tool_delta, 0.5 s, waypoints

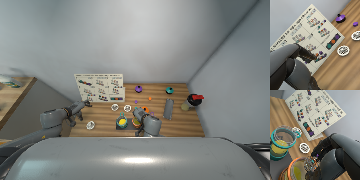R 21 653 171, 0 100 1, -50 -1 87, 35, tips 17 20 124, 26 73 125, 6 71 125, -13 41 62. L -351 626 208, -1 100 0, -27 -1 -96, 94, tips 17 10 123, 28 -99 126, 6 -103 124, -13 -40 67. Base. Head 0 58. Camera 1650, 0 85 53, 100 0 0

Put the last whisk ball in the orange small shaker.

R500500516500500500485t500504500i500498500m500499499r500500501 L500500500500500500501t500500500i500496498m500500500r500500499 B500500500
